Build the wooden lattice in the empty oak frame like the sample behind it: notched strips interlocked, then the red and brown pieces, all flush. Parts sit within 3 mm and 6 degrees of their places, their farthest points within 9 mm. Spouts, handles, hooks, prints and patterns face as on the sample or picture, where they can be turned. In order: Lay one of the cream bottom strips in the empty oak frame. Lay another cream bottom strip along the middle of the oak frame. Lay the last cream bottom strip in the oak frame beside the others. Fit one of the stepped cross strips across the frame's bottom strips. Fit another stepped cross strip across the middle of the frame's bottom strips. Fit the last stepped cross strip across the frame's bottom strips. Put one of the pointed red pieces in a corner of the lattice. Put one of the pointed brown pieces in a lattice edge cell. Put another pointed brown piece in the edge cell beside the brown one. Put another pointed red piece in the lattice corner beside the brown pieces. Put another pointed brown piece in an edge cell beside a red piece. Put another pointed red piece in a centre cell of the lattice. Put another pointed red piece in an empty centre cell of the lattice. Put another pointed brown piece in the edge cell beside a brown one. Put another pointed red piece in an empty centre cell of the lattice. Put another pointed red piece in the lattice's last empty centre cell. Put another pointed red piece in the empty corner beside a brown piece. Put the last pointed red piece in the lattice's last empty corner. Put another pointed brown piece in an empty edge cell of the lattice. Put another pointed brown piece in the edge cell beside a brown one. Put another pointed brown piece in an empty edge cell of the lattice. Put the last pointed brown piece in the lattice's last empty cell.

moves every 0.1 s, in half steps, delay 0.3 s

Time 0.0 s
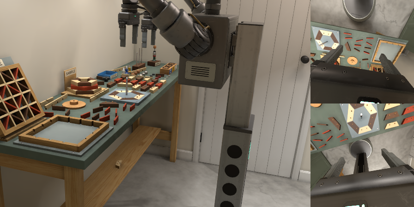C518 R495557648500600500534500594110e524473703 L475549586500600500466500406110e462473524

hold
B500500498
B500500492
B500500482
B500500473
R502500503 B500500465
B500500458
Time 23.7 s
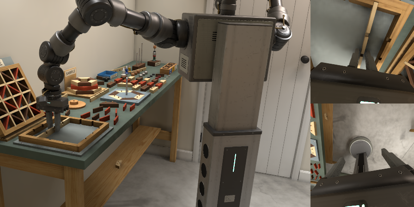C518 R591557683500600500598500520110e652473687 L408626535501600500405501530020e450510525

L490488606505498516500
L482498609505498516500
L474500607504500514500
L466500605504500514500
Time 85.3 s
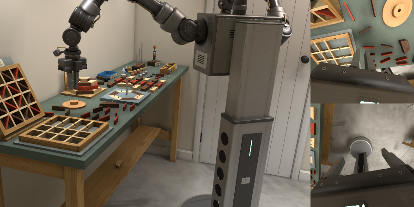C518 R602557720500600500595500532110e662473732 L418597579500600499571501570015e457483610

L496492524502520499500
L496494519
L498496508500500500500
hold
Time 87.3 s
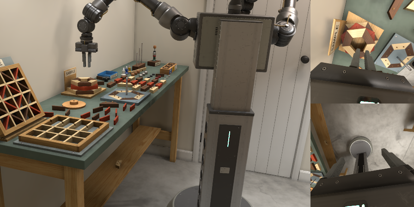C518 R636557740500600500600500492110e695473727 L413594691500600500599500487015e461483697

B531498434
B528498440
B525498448
B520499460
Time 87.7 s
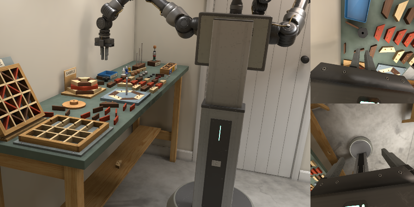C518 R659557744500600500595500470110e713473719 L430594746500600500594500465015e479483743

R498498497 L497500495 B515499469
R495498496 B509499478
L496500493 B504499488
R496498498 L496500493
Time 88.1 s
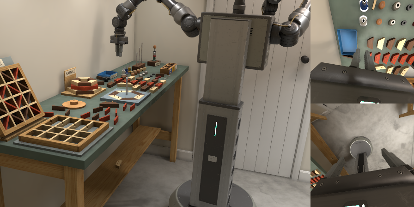C518 R674558745500600500590500457110e724473711 L448594780500600499588500452015e497483772

hold
hold
hold
hold
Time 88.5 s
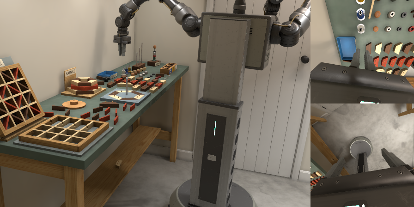C518 R675557744500600500589500454110e726473709 L450594785500600500586500450015e501483778

hold
hold
hold
L516500525502500499500 B500500500
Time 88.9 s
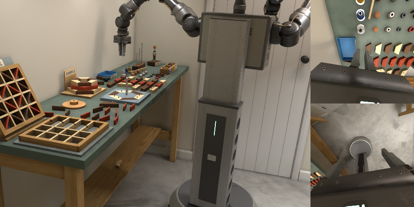C518 R676557744500600500589500454110e726473708 L451594785500600500586500449015e501483778

L535500554503500498500
L551498579505500497500
L559498591507498496500
L561498594508498497500
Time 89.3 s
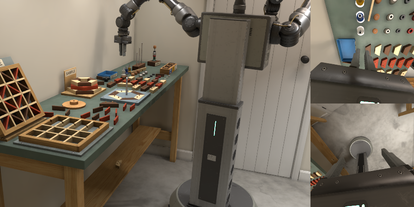C518 R676557744500600500589500454110e726473708 L453594789501600501586500449015e502483778

L561500594508498497500
L561500594507498496500e528504525
L562500596507498496500e525510527
L559510595508500495500e519514526
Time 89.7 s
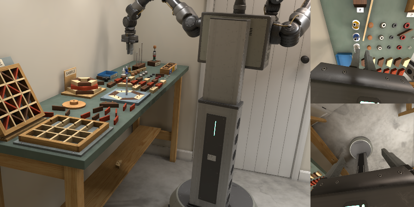C518 R676557744500600500589500454110e726473708 L464594807503600505587500450015e507481782

L555524586508500495500
L537556557
L520586530
L505600511
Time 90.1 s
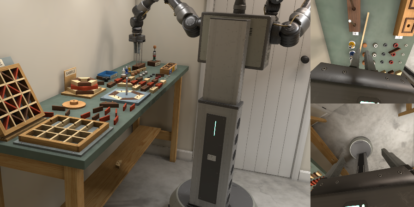C518 R676557744500600500589500454110e726473708 L476595826506599510587500451015e512483787

L499592503
L499566498
L501540497
L502516499
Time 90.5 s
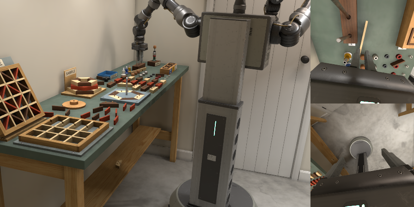C518 R676557744500600500589500454110e726473708 L480612832507599511587499451015e510494793

L502504499
L500500500
hold
hold
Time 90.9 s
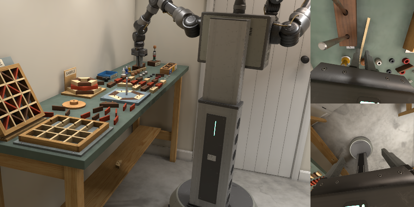C518 R676557744500600500589500454110e726473708 L480620832507599511587500451015e508502795

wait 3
L502500499
L502504499
L501510502
L500512500
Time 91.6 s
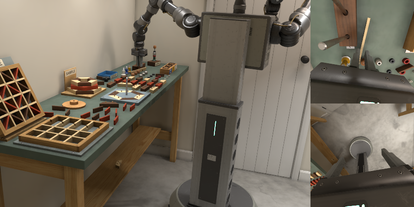C518 R676557744500600500589500454110e726473708 L480620832507599511587500451015e507502795

L500512500
L500510500e504510507
L501510502
L503510501
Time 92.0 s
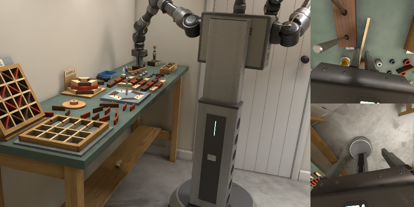C518 R676557744500600500589500454110e726473708 L480621832507599511587500451015e507503796

L503510501
L500510500
L500510500
L500512500
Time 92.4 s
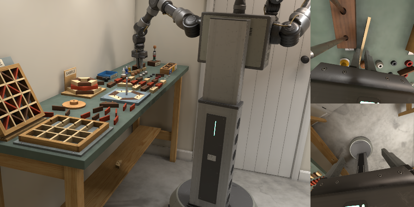C518 R676557744500600500589500454110e726473708 L480624832507599511587500451015e508505797

L501510502
L501510502
L501510502
L501512502
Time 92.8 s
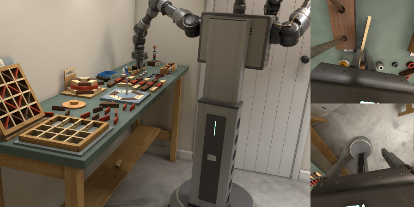C518 R676557744500600500589500454110e726473708 L480626833507599511587500451015e507507797

Le493504497
L500504500
hold
hold
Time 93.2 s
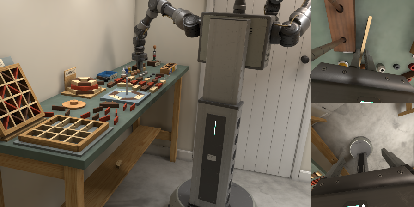C518 R676557744500600500589500454110e726473708 L481628833507599511587500451015e507509798

hold
L500500500501500502485
hold
hold
hold
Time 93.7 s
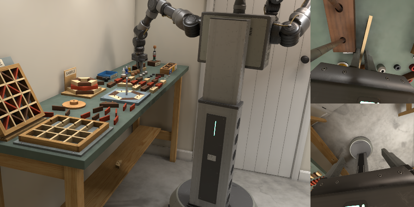C518 R676557744500600500589500454110e726473708 L480629833507599511587500451015e506509797

hold
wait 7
L502494499
L502466499
L500434500
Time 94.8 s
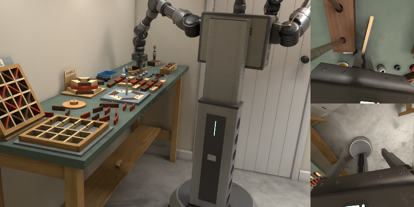C518 R676557744500600500589500454110e726473708 L480629833506599512587500451007e506509797

L501404502
L502390499
L501384497
L500388496499496498500
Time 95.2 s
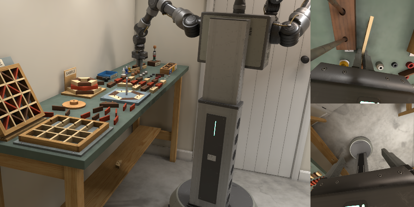C518 R676557744500600500589500454110e726473708 L480623833506599512587501451007e507503796

L498414489499474498500e520440468
L498446482497448499500
L498472478496428498500
L496484479496418498500
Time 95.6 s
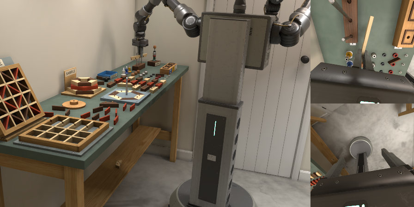C518 R676557744500600500589500454110e726473708 L481600833506599512588500452007e511487789

L496492476496412498500
L496496476497412499500
L498498475497414499500e499486487
L498500475497414499500e498490489
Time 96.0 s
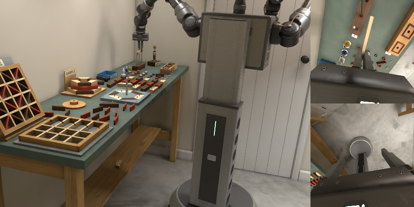C518 R676557744500600500589500454110e726473708 L480592829502599512600498496007e513479784

L499500472496412498500e494492487
L497500473496412498500e490494485
L499500472496412498500e489494486
L499500472497412499500e487496484
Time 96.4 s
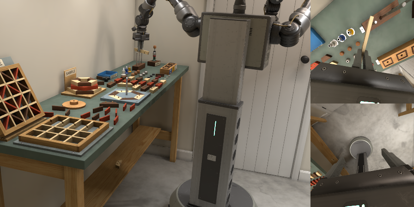C518 R676557744500600500589500454110e726473708 L480591824496599509584498555007e512476780

L499500472497412499500e486496485
L500500471499412498500e485498484
L500498474501412497500e480498480
L500500474501412497500e477500475
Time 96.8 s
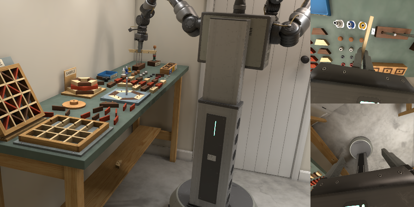C518 R676557744500600500589500454110e726473708 L479591818493600504537499593007e509475777

L500498474502412499500e475500473
L499500472502412499500e475500473
L500500474503412498500e474500471
L500500474503414498500e473500470
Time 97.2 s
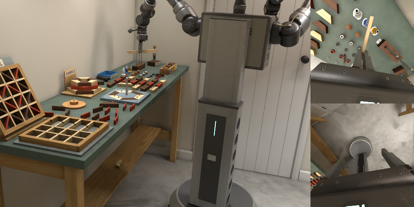C518 R676557744500600500589500454110e726473708 L479591813494600499476499597007e505474773

L501500476503414498500e473502470
L500500474502412499500e473502470
L501500476502412499500e475504469
L500498478503414498500e476504470
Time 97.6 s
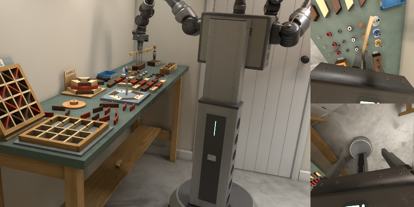C518 R676557744500600500589500454110e726473708 L479591808496600498424498565007e500475767

L501498483503412498500e476504470
L500498486503412498500e477506472
L500502486502418499500e479508475
L501502487502428499500e483506478
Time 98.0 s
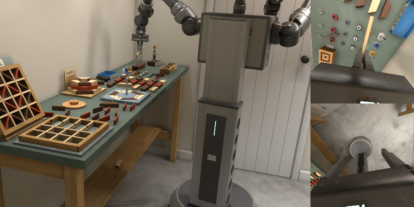C518 R676557744500600500589500454110e726473708 L479591803498600498400498509007e495475760

L501500483502452499500e488502477
L499500477502476499500e493496478
hold
L500500493500498500500
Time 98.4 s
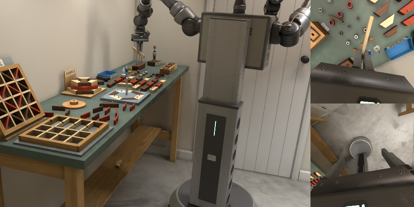C518 R676557744500600500589500454110e726473708 L479591800500600499412500453007e491477755

hold
L500500500
hold
B500500504
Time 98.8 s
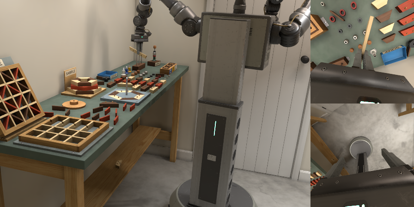C518 R676557744500600500589500454110e726473708 L479591797500600500417500444007e490476752

B500500516
B500500532
L496500498 B500500548
R494500502 B500500559
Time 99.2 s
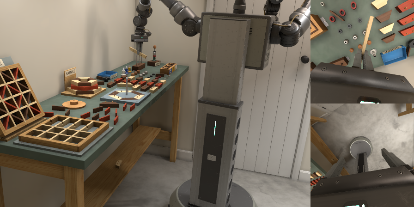C518 R676557744500600500589500454110e726473709 L479592796500600500418500443007e490476752

L496502498 B500500566
L499500498500498500500 B500500568
B500500566
L502498499 B500500560
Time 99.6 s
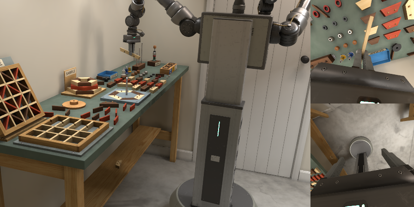C518 R666557753500600500594500466110e721473724 L464591778500600500426500433007e481476736

B500500548
B500500534
R503500501 L502498503 B500500518
L505498504 B498500506
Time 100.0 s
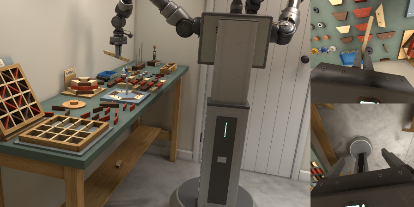C518 R650557763500600500599500485110e709473746 L447592748500600500441500419007e471476709

R506500501 L505498504 B491500502
B482500505
B472500509
B463500511
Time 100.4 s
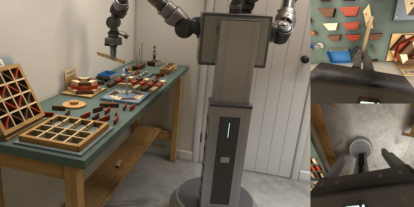C518 R643557765500600500600500492110e704473752 L442592737500600500447500415007e469476700

R498496489 B455499514
B449499517
B444499518
B439499518
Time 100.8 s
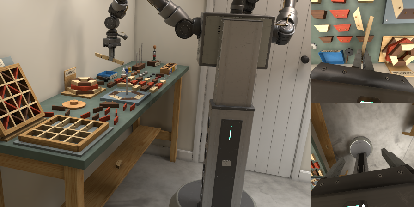C518 R641558755500600500600500494110e702473743 L440592723500600500449500414007e468476686

B435499521
R500498496 B432499522
B431499523
L501498497 B431499523
